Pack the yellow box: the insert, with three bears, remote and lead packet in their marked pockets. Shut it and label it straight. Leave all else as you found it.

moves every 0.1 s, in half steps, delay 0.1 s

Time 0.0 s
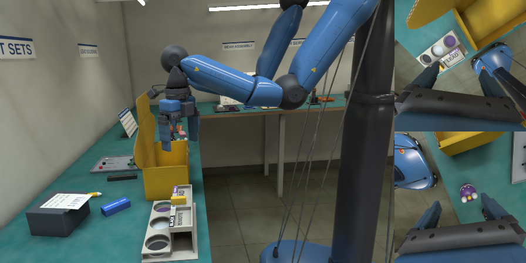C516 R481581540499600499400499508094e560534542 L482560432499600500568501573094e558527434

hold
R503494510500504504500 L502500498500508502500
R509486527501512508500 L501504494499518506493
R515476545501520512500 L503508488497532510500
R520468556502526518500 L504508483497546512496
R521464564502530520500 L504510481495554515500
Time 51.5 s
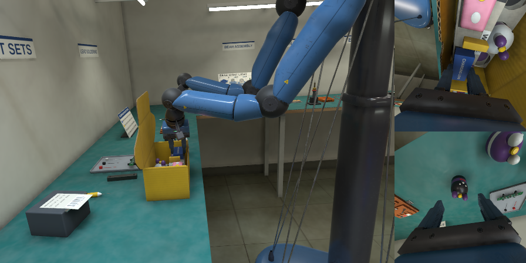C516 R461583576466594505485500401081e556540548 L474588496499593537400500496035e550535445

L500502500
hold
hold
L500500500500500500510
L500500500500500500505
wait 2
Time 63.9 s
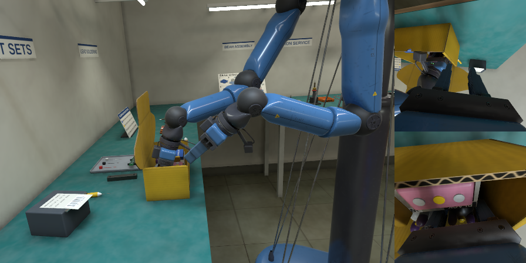C516 R458602459467594495514500401061e542527505 L488569431430567523469500405040e606547431

hold
R508476501
R516454502
R523440504
R524430503
R527418505
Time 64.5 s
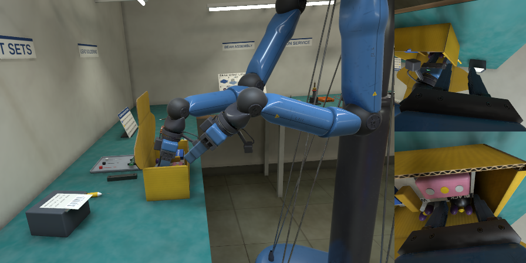C516 R461593459467594495514500401061e547531507 L488569431430567523469500405040e606547431

R528412513502502500505
R525428544502508500500
R522452576500514498511
R518468597500518498500
R515480603500520498507
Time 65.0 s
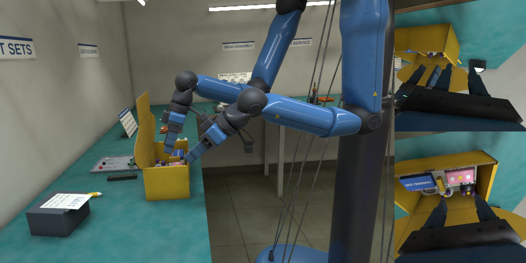C516 R468573469466594497508500400071e553536513 L488569431430567523469500405040e606547431

R513488605502520498500
R513494605502520500503
R513500603502522500500
R515508603502522500500
R513514603500520500500
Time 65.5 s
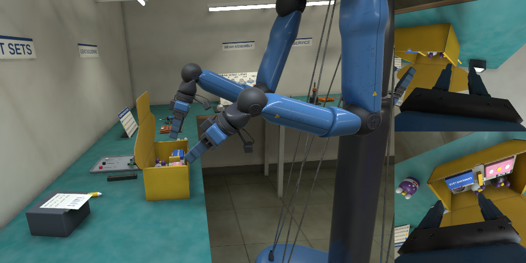C516 R472570498467594503489500401081e561542524 L488569431430567523469500405040e606547431

R513522603500518500500
R512526599502518500500
R514530597502520502500
R514532597500520502500
R513534591500518502500
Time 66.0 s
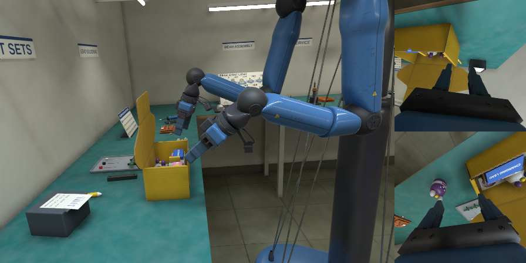C516 R476576526468594509471500404081e570545533 L488569431430567523469500405040e606547431

R509528571502514502500
R507518550502510500500
R505508526
hold
hold
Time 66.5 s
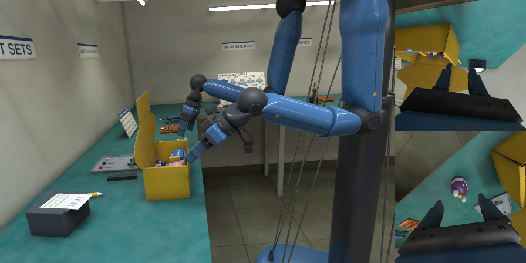C516 R479583543469594513460500408081e574546536 L488569431430567523469500405040e606547431

hold
R494520503
R491540507500500502496
R491546507
R488546505500502500494
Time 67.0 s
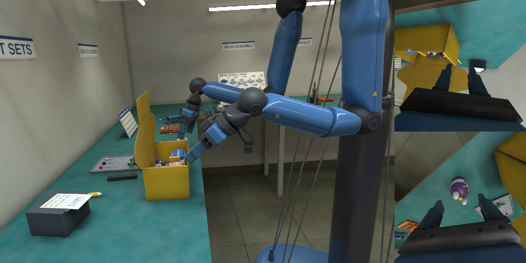C516 R477587544468594514460500408081e575546536 L488569431430567523469500405040e606547431

R488546505
R488546505500500500494
R490542503
R492534503
R496520502
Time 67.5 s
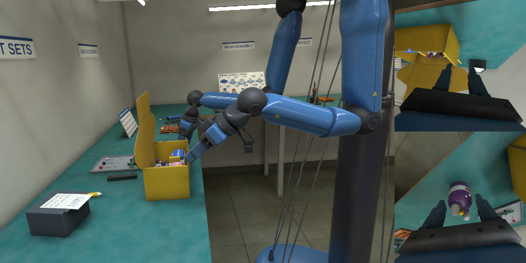C516 R474600545469594514459500409069e573546537 L488569431430567523469500405040e606547431

hold
hold
R502498500500500500494
hold
hold
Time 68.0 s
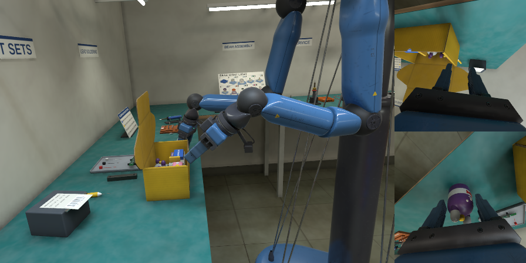C516 R474603545469594514459500409069e572546537 L488569431430567523469500405040e606547431

R500500500500500500494
hold
R500500500500500500494
hold
R500498500500500500494
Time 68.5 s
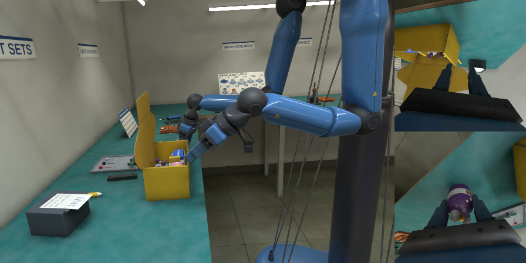C516 R474603545469594514459500409055e572546537 L488569431430567523469500405040e606547431

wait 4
R506472497
R512442495
R517422490
R517410486500498502500
R503408472501494506500
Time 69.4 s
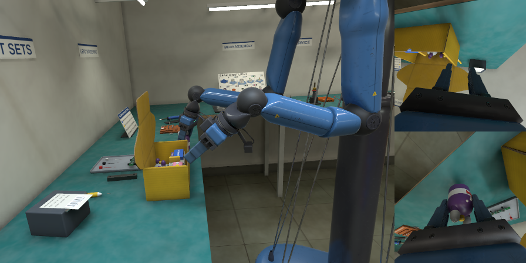C516 R476592544468594514459500409055e574546536 L488569431430567523469500405040e606547431

R487410453499490510500
R468420425500482516500
R456432402498476518500
R452452388497474512500
R454476384498474504500
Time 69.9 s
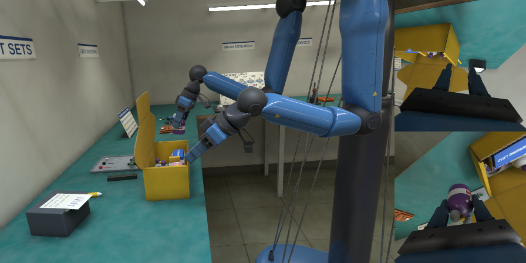C516 R471569527456590508472495404055e570545533 L488569431430567523469500405040e606547431

R454510390501478494500
R456536404504480483500
R467542431504486481500
R480536460503492486500
R490520483501496492500
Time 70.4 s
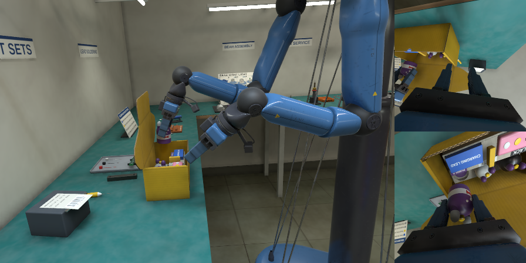C516 R459572500463593502491499400055e554539524 L488569431430567523469500405040e606547431

hold
hold
hold
R498522502502500500500
R494546503
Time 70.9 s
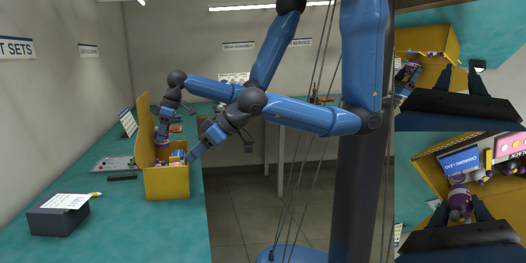C516 R458575498466594502493499400055e551538523 L488569431430567523469500405040e606547431

R496566500
R498574500
R502566502
R502550502
R500536500
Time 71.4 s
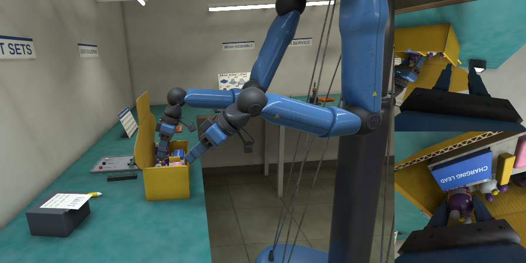C516 R457592498466594503493500400055e552538523 L488569431430567523469500405040e606547431

R500530500
R500526500
R502524500
hold
R502502500
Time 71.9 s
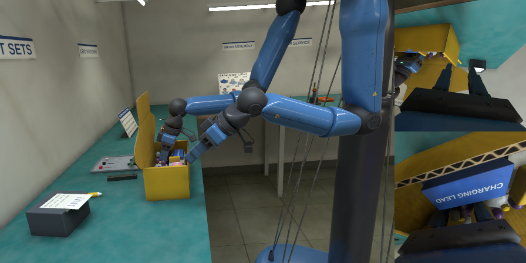C516 R457601498466594503493500400055e552538523 L488569431430567523469500405040e606547431

R500500500
hold
R500500500500500500510
R500500500500500500506
hold
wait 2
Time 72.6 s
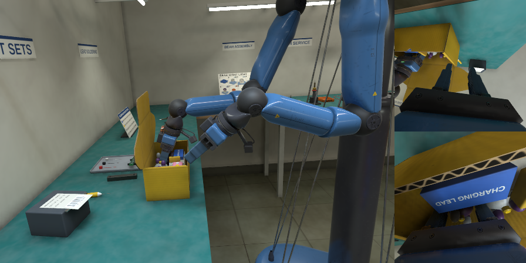C516 R457602498466594503493500400065e552538523 L488569431430567523469500405040e606547431

hold
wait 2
R508476499 L487496495498512496500
R518452498 L471490491497526492503
R522436498 L454484487497538490500
R526422499500500500497 L444480484497550490505
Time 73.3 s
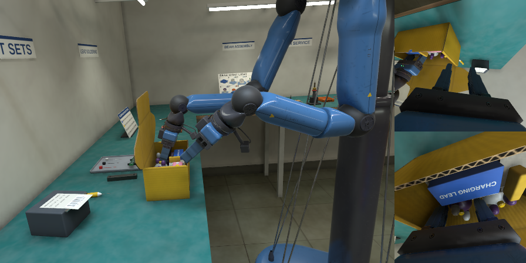C516 R459596498466594502493500400061e554539523 L485568430434569529460500408040e599548430

R528402501498494500497 L440476482497556494500
R533390509496484498500 L440474480502558496500
R527400525491466495500 L440472482506558499500
R516420541487448495494 L440472482508556503505
R511430547484440498500 L442472482511554507500
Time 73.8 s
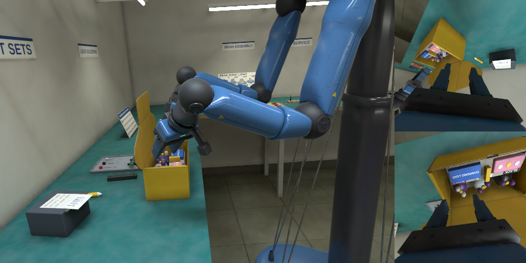C516 R467570500467594494507496400058e558541526 L468561426461571558419503441045e564542418

R507436548482438502494 L446472483513548509500
R499444546481438508500 L458478486511536509500
R489454545479440510494 L473486491509524507500
R480466542477442514500 L487494495504512504500
R472474541476444519500
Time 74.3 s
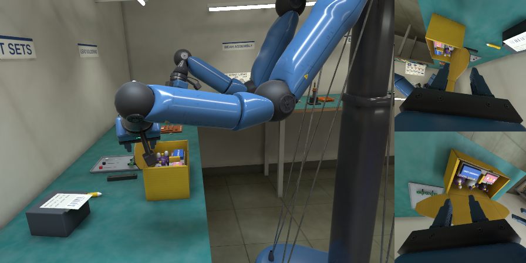C516 R467554513476589461561483423040e552539536 L455555421483562577402500478050e539526406

R464486540476446523500
R456494539477448527500
R452500537475452531500
R451504535475458531497
R462504526481468526497
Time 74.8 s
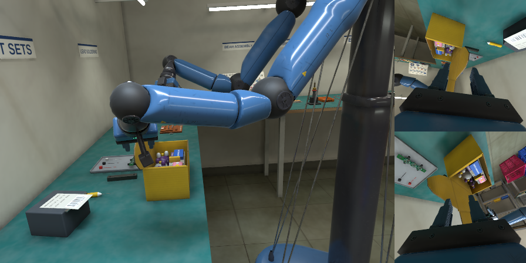C516 R456550524486571432594488468040e540531548 L455555421484562577402500480050e538525406

R476502519488480519497
R489500509495490511500
hold
R500500500500500500500
hold
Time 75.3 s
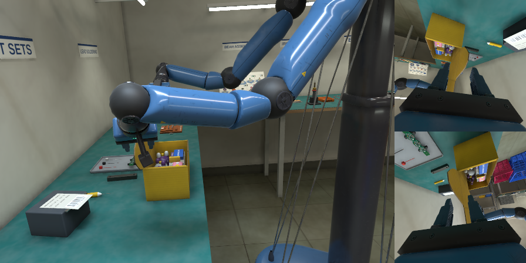C516 R450551528489562422599500486037e533526553 L455555421484562577402500480050e538525406

R500500500
hold
hold
hold
hold
hold
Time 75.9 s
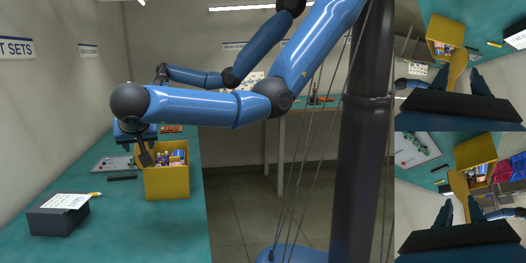C516 R450551528489562422599500486037e533525553 L455555421484562577402500480050e538525406

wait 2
R499508486 L499510512
R499518472500500498496 L499520526502500498495
R498526466 L497524532
R496528466500500500493 L493526533500500500492
R495524470 L493524531
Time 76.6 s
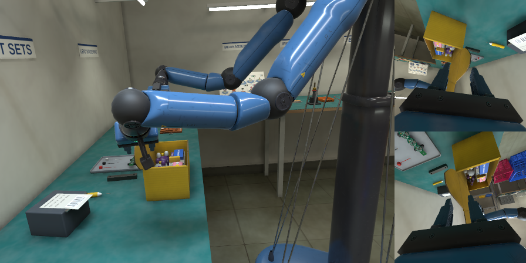C516 R450555523490562422599499486037e533526550 L455558426485561578402501480050e538526408

R497518474 L497518524
R501510486 L499510512
L500502504
R500500500
R500500500500500500477 L500498502500498500465
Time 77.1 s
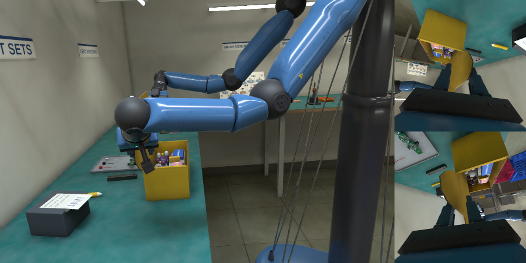C516 R449559518489562422599499486030e534527548 L453563431485561577402501480042e539527411

hold
L500500500500500500500
hold
R500498500500500500497
hold
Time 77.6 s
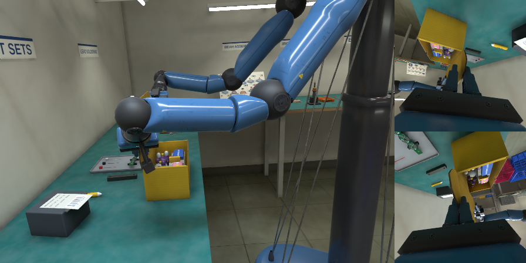C516 R449559518489562422599499486007e534527548 L453563431484561577402501479009e539527411

hold
hold
L502498500500500500497
hold
hold
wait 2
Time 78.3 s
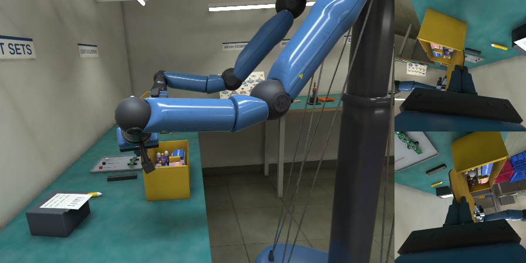C516 R449559518490562422599499486006e533527548 L453563431484561577402501479006e539527411

hold
R506498499502514502500 L508500503500488500500
R510498499502530502500 L517500506498472500500
R518498496500544502500 L529500511498456502500
R519498492500554502500 L534500517500446502500
R521498490500560500500 L535500523502440500500
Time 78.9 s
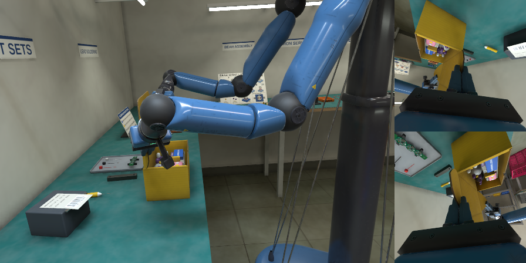C516 R451559518470562428592500461006e544534546 L457563432465562570411500455006e551536415

R519498486498562500500 L531500525502438500500
R514500484498562500500 L525500528500438500500
R512500483500560500500 L521500530500438500500
R510500481500560500500 L519502532500440500504
R510500481500562500500 L516502535500440502500
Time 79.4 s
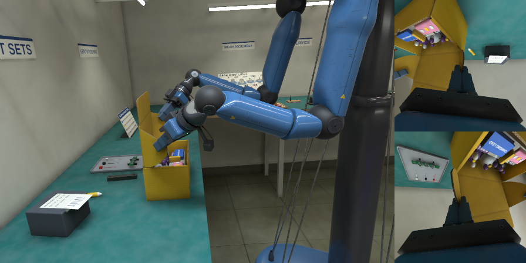C516 R455559514435562457555500417006e568545538 L465563440432562538451500413006e579547426

R506500481500562500500 L512502535500438502500
R506500479498562502500 L508502535502438502500
R508502481497560508500 L506506536503442508500
R512506483498552518500 L509512531502448518500
R523514490497532532500 L518524516502468534500
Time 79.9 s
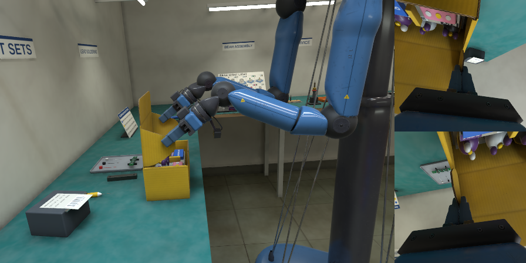C516 R458559509419558500500500400006e578547533 L468563449419558495506501400006e590548430

R534522498497510547500 L524534503499488546500
R534522500499498544500 L524534500499502544500
R526522499502494534500 L517532494498506534504
R516520500503494528500 L509528493497506526500
R514520501503494526500 L507528493497504524500
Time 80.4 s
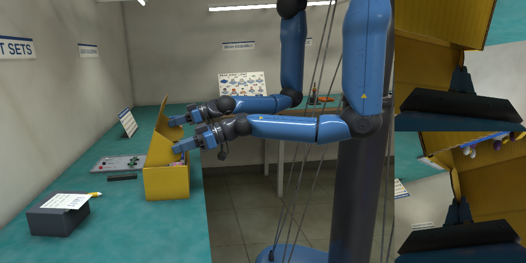C516 R466564509403525505494497400006e594548538 L474570451403524490511504401003e602547425

R512520503502494524500 L505528493496504521500
R510520503502494522500 L505526493496504517500
R508518501502494516500 L504522496497504512500
L502516496498502504500
hold
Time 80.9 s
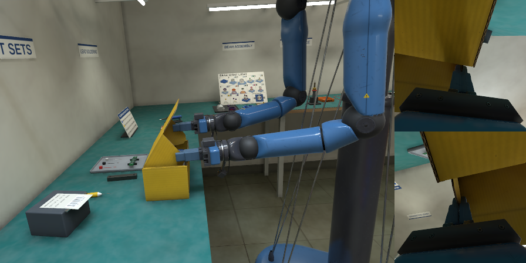C516 R469567509400505499501498400006e599547540 L476575450400504494506503400003e604547424

hold
R498504502500500500510 L498506498500500496492
hold
hold
hold
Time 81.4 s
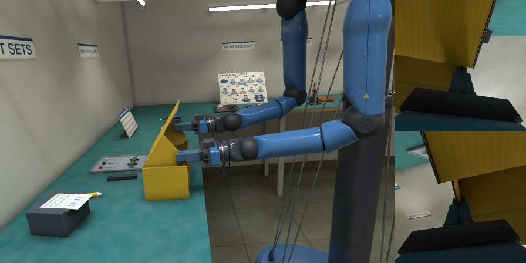C516 R469568509400505499501498400006e600547540 L476576450400504494506503400002e604547425

hold
hold
R500500502
R520498500
R544492497
R555470484502500500500
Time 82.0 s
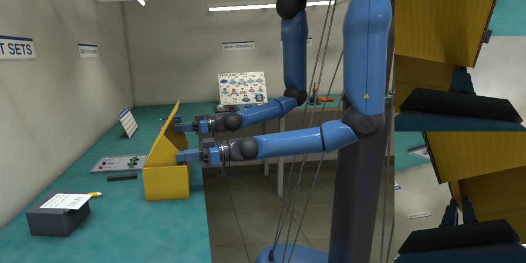C516 R471568509400505499501498400016e601547541 L476575450400504494506503400002e604547424

R553440468502498502500
R544420455502496502500
R531414451502496502500
R519412450502498502500
R509410449
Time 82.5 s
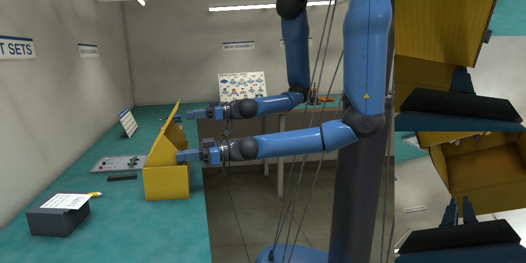C516 R484551500400504497503499400016e607545549 L476575450400504494506503400002e604547425

R489416449
R467430449
R454466461
R449506475
R477532490
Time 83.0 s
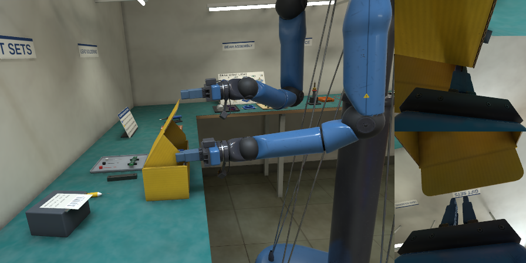C516 R479532486400504497503500400016e595548541 L476575450400504494506503400002e604547424

R518544500
R534558502
R528568503
R514574503
R504574502499500494500
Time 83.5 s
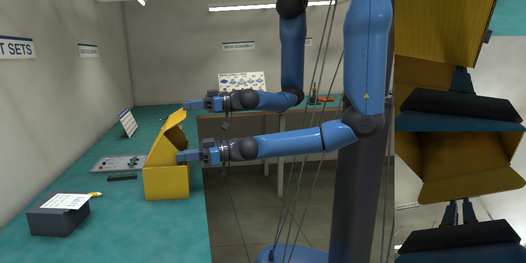C516 R483543485400503497503500400016e597547543 L476575450400504494506503400002e604547425

R490570501501500490500
R478568502501500486500
R472558503500500484500
R468546501501498486500 L498504496498500496514
R476528500501500490500
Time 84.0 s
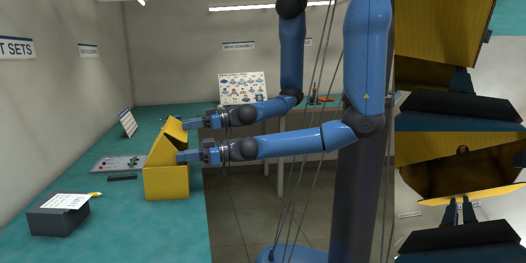C516 R479560485401512497503500400016e596548541 L476576450400504494506503400002e604547425

hold
R498504502500500498500 L498504498500500498500
L500500498
L518500498
L540498500500500498500
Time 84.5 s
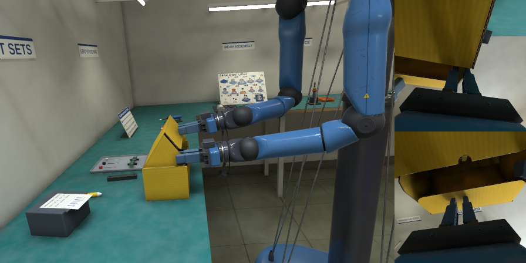C516 R476564485401516497503500400016e594548540 L476576450400505494506502400016e604547424

R500502502 L550496497499500492500
L547494491499502486500
L531494485500504480500
L510494481500504478500
L498494482500504478500
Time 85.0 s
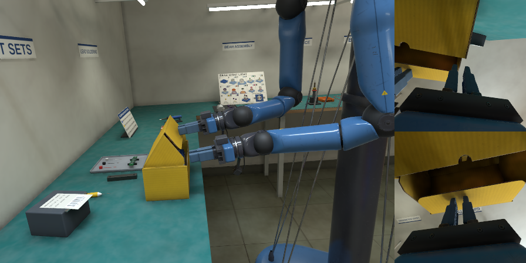C516 R477563485401516497503500400016e594548540 L487575448401515496504502400016e615545419

L498494482500504478500
L498494484500504478500
L493494487500506478500
L485492490500510480500
L479492492502514480500
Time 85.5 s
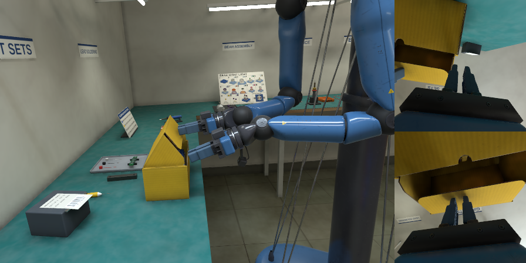C516 R476564485401516497503500400016e594548540 L486573443406535500500501400016e618544422

L475490491504514477500
L467486491503518476500
L451482489507528467500
L435476491510538461500
L426470500510544461500
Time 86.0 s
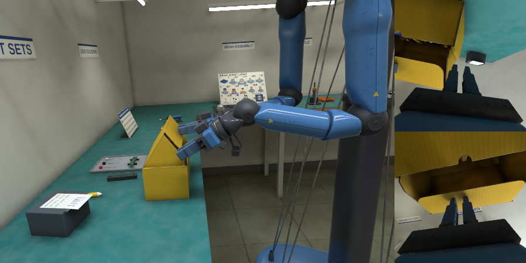C516 R477563485401516497503500400016e594548540 L478569440419556517484507402016e604547429

L420470508508548463500
L417470517507550469500
L424470528507548475500
L452480545506536483500
L480494556505522491500
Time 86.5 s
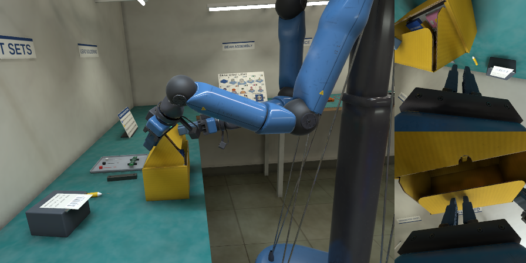C516 R476564485401516497503500400016e594548540 L456561443456573551447525419016e558540424

L502504556502510496500
L512506543
L510506523500500500500
hold
hold
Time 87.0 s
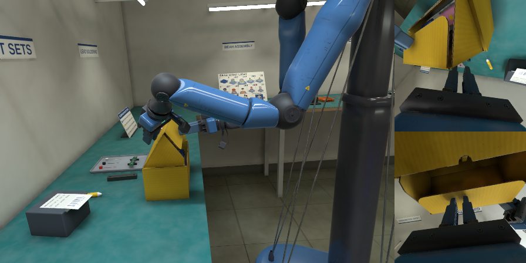C516 R477564485401516497503500400016e594548540 L455561455465574557440528425016e553538426

hold
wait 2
L498500500
hold
hold
R498504500 L502502500
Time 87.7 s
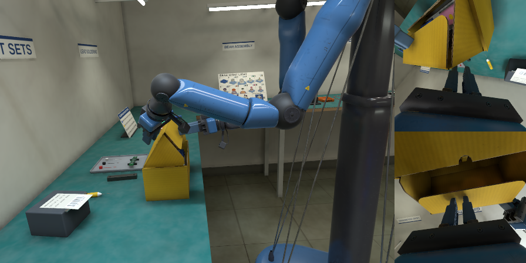C516 R476564485401516497503500400016e594548540 L455561455465574557440529425016e553538426

R502514500500502498500 L514510503500502500500
R506526499500502496500 L528516503
R508532499500502496500 L530516503500502500500
R508530501500500496500 L524516502
R506528499500500496500 L522518500
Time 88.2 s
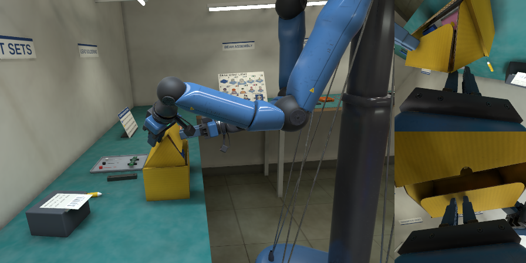C516 R478569485402518498502500400016e594548540 L459564455465574557439528426016e557540426

R504528500 L522518500
R504530500500500498500 L522518500
R504526502500500498500 L520522502
R513510507 L516522502
R522492514 L514524501
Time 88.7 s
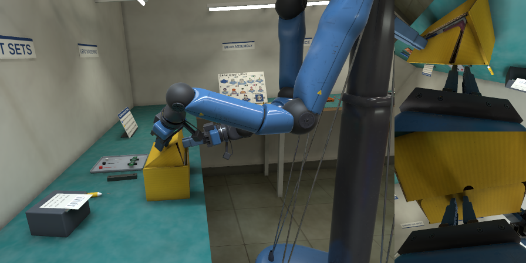C516 R480577485402521498502500400016e594548540 L464568455464574558439528426016e563542427

R535482523 L516526500
R545478528 L518530502
R549476529 L516530500
R547478527 L512530501
R536484522 L510528501
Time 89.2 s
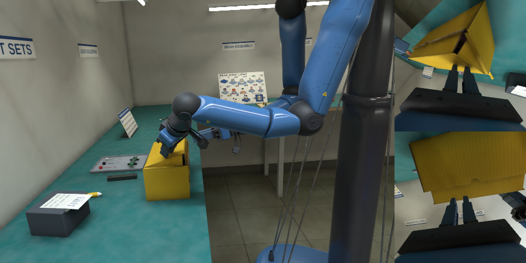C516 R490573491402521498502500400016e602546549 L468574456465574558438528426016e567544427

R526488513 L508526499
R513494507 L504522500
L502518500
L502512500
hold
